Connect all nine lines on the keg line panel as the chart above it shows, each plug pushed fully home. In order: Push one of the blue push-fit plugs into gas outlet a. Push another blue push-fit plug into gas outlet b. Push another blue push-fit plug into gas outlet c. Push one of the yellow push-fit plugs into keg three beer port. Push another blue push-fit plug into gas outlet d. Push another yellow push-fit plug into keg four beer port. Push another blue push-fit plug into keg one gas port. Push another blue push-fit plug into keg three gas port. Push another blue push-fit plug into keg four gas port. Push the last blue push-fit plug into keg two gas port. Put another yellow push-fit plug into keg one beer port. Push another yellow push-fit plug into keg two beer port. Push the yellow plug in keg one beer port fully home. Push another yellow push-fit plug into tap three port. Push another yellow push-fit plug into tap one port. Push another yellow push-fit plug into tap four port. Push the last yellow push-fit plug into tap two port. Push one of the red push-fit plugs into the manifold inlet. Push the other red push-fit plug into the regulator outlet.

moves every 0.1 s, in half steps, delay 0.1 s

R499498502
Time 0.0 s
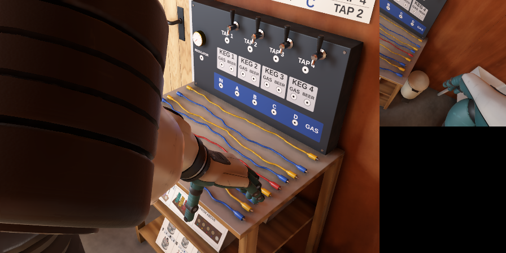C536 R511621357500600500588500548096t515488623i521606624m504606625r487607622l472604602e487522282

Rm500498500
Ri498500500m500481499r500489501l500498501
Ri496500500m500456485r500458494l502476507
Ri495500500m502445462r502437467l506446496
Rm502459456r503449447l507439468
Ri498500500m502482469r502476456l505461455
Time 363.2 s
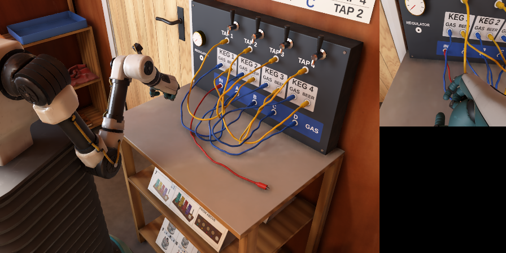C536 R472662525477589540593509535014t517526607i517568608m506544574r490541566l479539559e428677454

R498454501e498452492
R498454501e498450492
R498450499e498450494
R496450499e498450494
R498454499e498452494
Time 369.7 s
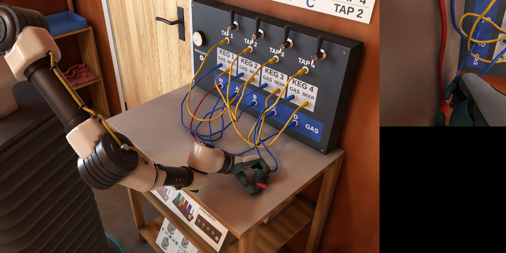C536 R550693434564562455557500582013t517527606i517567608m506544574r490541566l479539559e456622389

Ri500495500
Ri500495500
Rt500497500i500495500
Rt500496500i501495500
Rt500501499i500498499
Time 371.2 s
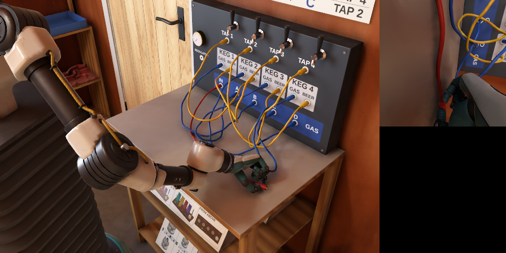C536 R550692434564562455557500582003t518533606i518559607m507544571r490540562l479540556e456621388

Rt499497501m500500502r500500502
Rt500500499i500501500l500500502
Rt500501499m499500501
Rr500501501
Rl501499501
hold
Rt500505500i500495500
R499498502
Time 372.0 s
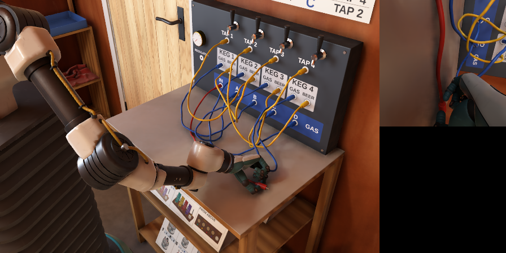C536 R550692434564562455557500582009t517530606i518564608m506543575r490540566l479539560e456621389

R499500502i500495500
Ri500495500
Rt500498499i500498499
R500498500t501503498i501494497m501500498r500500498l500501498
Rt501508496i502491495m501500497r500500497l500500497
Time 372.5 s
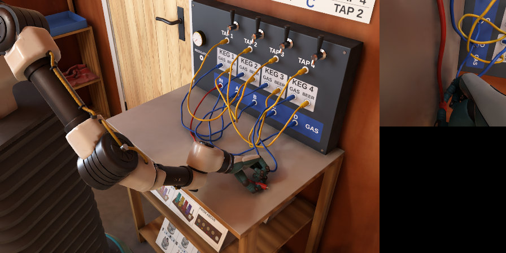C536 R550693434564562455557500582004t517533606i518560608m506543574r490540566l479539560e456621389

Rt501509496i502490495m500500497
Rm500500497r500500497l501500497
Rm500500497r500500497
Rt501506498i501493497m500500497l501501498
Rt501507497i501492496m500500497r500500497l500500498
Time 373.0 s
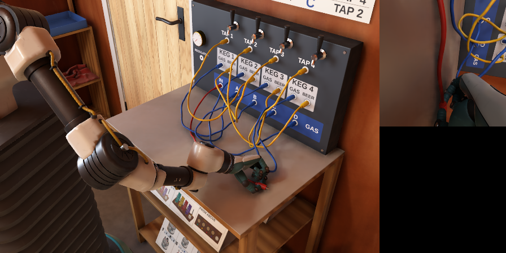C536 R550693434564562455557500582002t517534606i519559608m506543570r491540562l479539556e456621389

Rt501508497i502491496m500500497l500500498
Rt501507497i502492496m500500497r499500497l500500498
R498486501m500500497l500501498
R493468498t501511495i501488494m500501498r500501498
R477452494500496500500t501512494i501488493m500501498l500501499
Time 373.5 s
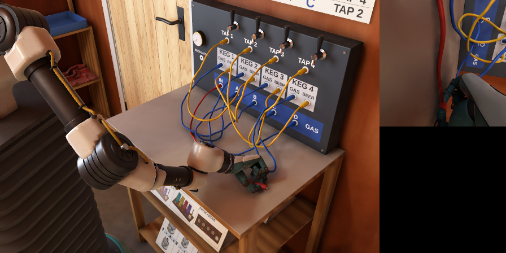C536 R550692434564562455558500582002t518534606i519558608m506543565r490540558l479540553e456621388

R452450492500492500500t501508497i502491496r500501499l500501499
R425458487500486500500t501509496i502490495m500501499r499501499
R410468485500484500500t501511495i502489494l500501499
R410476485501482502500t501513493i502487492r500501499
R419480489501484502500t502515492i503486491r500502499
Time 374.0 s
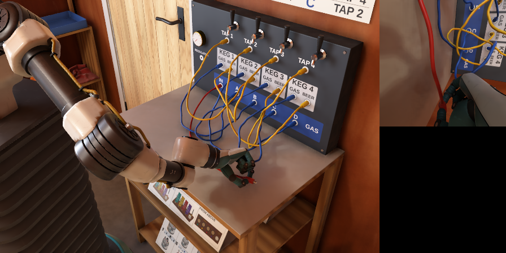C536 R538683431568562460551500586003t517534607i518558609m506545563r490542557l478542551e463600376

R442486495501488502500t502516491i503484490
R471492500t502517490i501483488
hold
Rt502514493i503486492
Rt501509496i502490495m500500499
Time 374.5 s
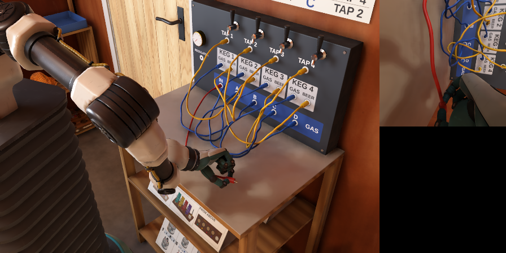C536 R526680429570563467543499590003t517534607i518558609m506545563r490543556l478542551e471585378

Rt501508496i502491495
R495496506
R483496520498494501500
R466496540496488499500
R444494565495480497500
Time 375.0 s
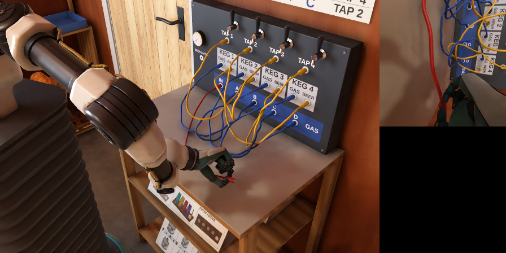C536 R525680431570563467542500591003t517534607i519558609m506545562r490543556l478542551e470585377

R427494585495474497500
R417494600493468498500t501510495i502489494m500500501
R417492604494466500500t501512494i502488493
R418492608494462502500t501514493i502486491
R421490605495460504500t502515492i502485490
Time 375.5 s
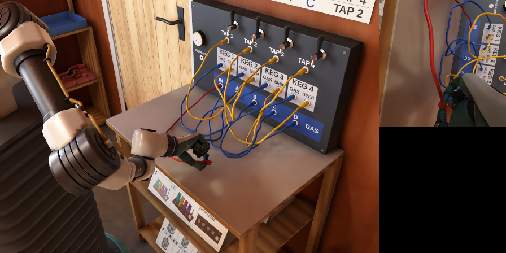C536 R506679453577561482519505598002t517534606i519558609m506545563r490543556l478542551e445612371

R429490597495460506500t503517491i503483489
R437488588496462507500t503517490i502483488
R443488582496462507500
R446488583496460507500
R449486586496458507500
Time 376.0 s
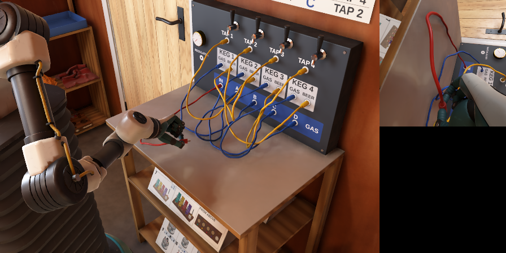C536 R490677476577564505487508599002t517534607i519558609m506545563r490543556l478542551e427630380

R452486592497454505500
R455484593499450502500
R459484594501450502500
R466484594501450502500
R472482602501452502500
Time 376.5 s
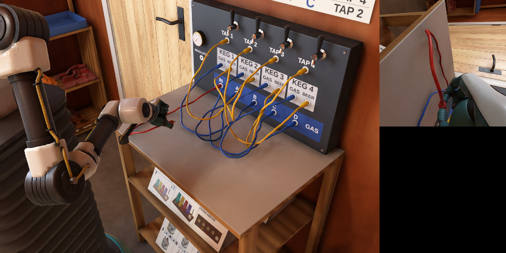C536 R478674499568566533450508586002t517534606i519558609m506545563r490543556l478542551e425640395

R479478611500452500500
R488470621499458502500
R496468626497466503500
R506462632495476504500
R511462628494486502500
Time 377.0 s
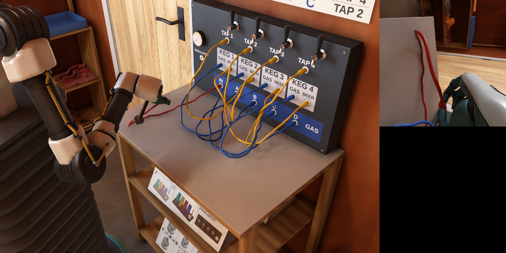C536 R474668526553566553425508566002t517534606i519558609m506545563r490543556l478542551e430646418

R524460627493494498500
R533462624492500494500
R548462617488508487500
R560466607485518479500
R570474594483526472500
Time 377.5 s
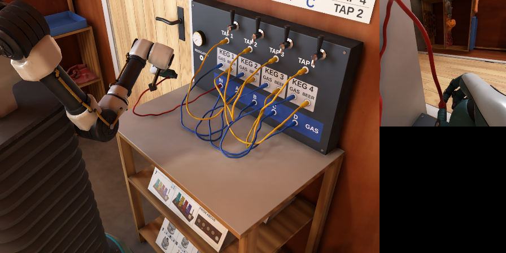C536 R480660557552568551422514561002t517534606i519558609m506545563r490543556l478542551e431642458

R574480578483528470500
R569488563486522475500
R564494552491514484500
R553504538495508491500
R542506527
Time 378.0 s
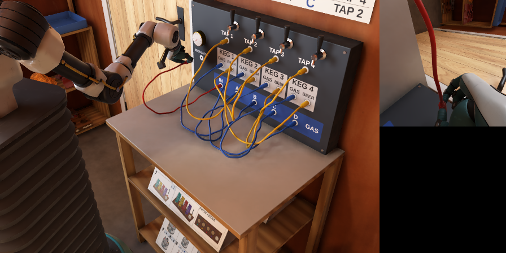C536 R499656577573561532439537570002t517534606i519558609m506545563r490543556l478542551e435624485

R523506514
hold
Rt502515492i503484490
Rt501510495i501488493m500500499
Rt501508496i502491494
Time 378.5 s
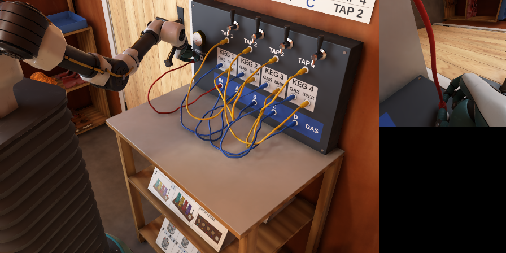C536 R504657580574560531440538571002t516534607i519558609m506545563r490543556l478542551e437621487

hold
hold
R497496497m500500501
R497496497
hold
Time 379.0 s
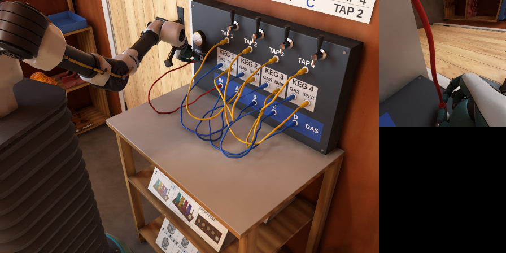C536 R504657580574560531440537571003t516534606i520558609m506545562r490543556l478542551e437622487

hold
R502496501503506497500i501490494
R505496503506510492500t502509496
R504496505
R504496505
R506494507
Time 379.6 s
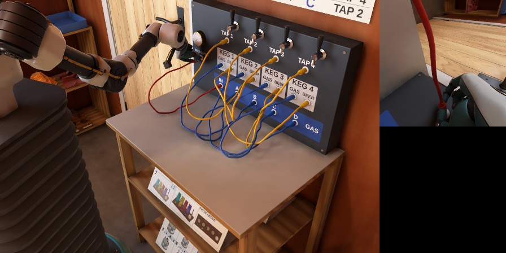C536 R505657580577557529445538574003t516534606i520558609m506545563r490543556l478542551e436622487

R508496506
R509492508
R508492506
Rt501512494i501488492
Rt501514493i501486491
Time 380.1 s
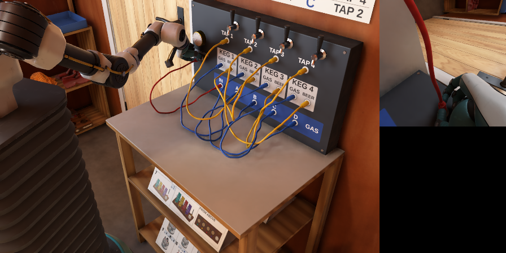C536 R506657582577557529444538574003t517534606i520558609m506545563r490543556l478542551e437619489

Rt501516492i502484490
Rt502517491i503483489
Rt502519489i502481487
Rt502520488i503480486
hold
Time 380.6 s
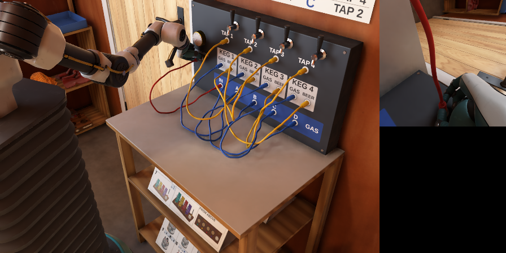C536 R506657582577557529444538574003t517534606i518558608m506545563r490543556l478542551e437619489

hold
hold
hold
hold
R507492502500498500500t503523486i504478484
R509490502500496500500t504525483i505476481
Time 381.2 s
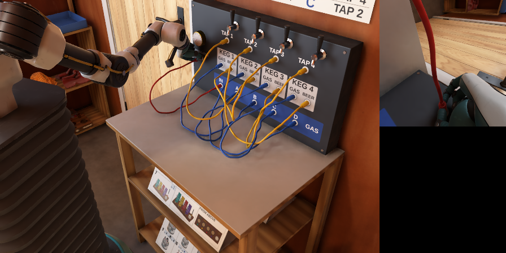C536 R507657582577557529444538574002t517534606i519558609m506545563r490543556l478542551e438619489

R509490503493494496500i505475481
R509490503487496491500
R510490505484496488500
R510490505486498489500
R510490505496498495500
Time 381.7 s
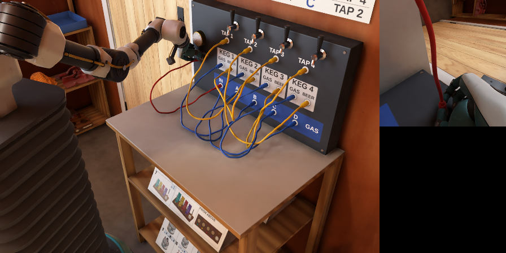C536 R507657582578556527443546568002t517534606i519558608m506545563r490543556l478542551e438616491

R512490505507498504500
R514492506516498510500
R517492507516498512500
R517492509511498507500
R519492509
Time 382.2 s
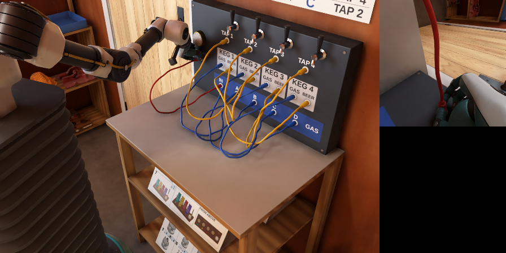C536 R507657583574559533439538570002t519534606i519558608m506545563r490543556l478542551e441616491

hold
hold
hold
hold
R504494501501504498500
R498494494503508497500
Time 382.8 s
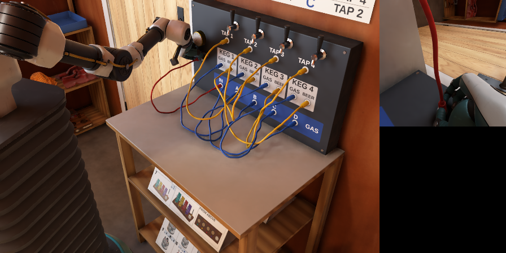C536 R508657584573559533439537570002t519534606i519558608m506545563r490543556l478542551e441615491

R496494493
R495494491t503526482
hold
R496494493
hold
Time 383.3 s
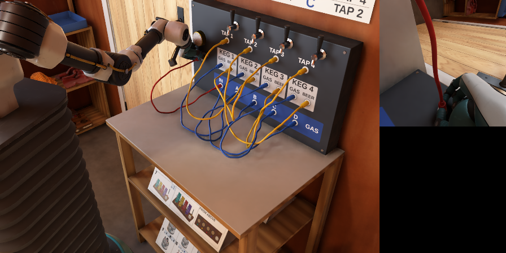C536 R508657583575558531441537572002t518535607i518559609m506545563r490543556l478542551e439618489

hold
R499496496t502514492i503485491
R501494498t501500500i500499500
R502492499t500498500i500502500
R497490497t500495501i500504500
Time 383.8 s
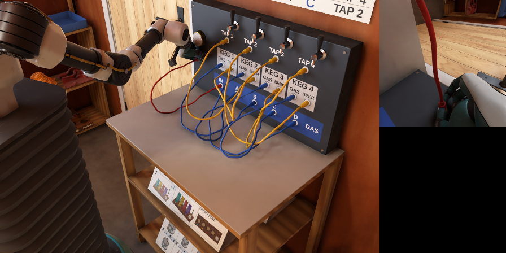C536 R508657583575558531441537572003t518534607i518559610m506545563r490543556l478542551e439618489

R481486487t499490501i499510499m500499503r500499502l500499501
R462482472i499509498m500499507r500496504l501497503
R447474455t500496499i500505498m500498507r500499505l500499504
R441462449499496504500i500500499m500500506r500499503l500499503
R440432447498490515500m500500505r500501505l500499506
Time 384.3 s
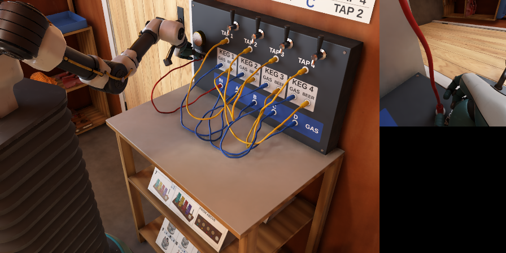C536 R502654578575558531441537572016t517525608i517569608m506544569r490540559l478540553e435625485

R445404448497484524500t500501499
R450382450495480531500i500499500
R453382456491478534500r500500502
R462396463492480530500
R471422473492484521500r500499501
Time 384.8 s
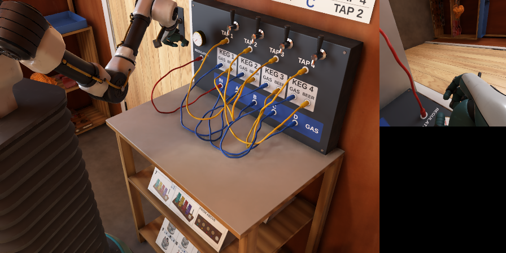C536 R488630565556573539425525561014t517527606i517568608m506543574r490541565l478539559e440625481

R483454484496490514500r500499501
hold
hold
hold
hold
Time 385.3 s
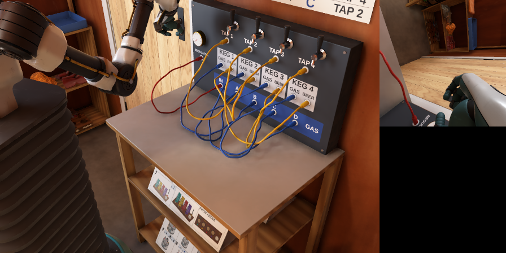C536 R485623563548578540420520556014t517527606i517567608m506543574r490540566l478539559e444623482

hold
hold
hold
hold
hold
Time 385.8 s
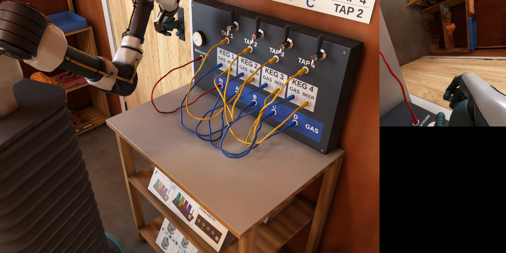C536 R485623563548578540420520556014t517527606i517567608m506543574r490540566l478539559e444623482

hold
hold
hold
hold
hold
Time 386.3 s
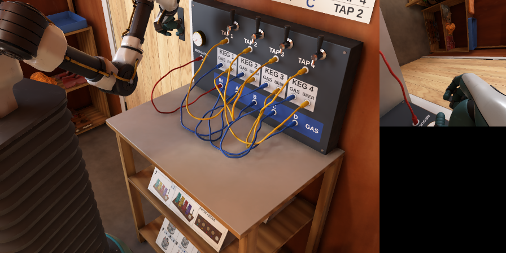C536 R485623563548578540420520556014t517527606i517567608m506543574r490540566l478539559e444623482

done
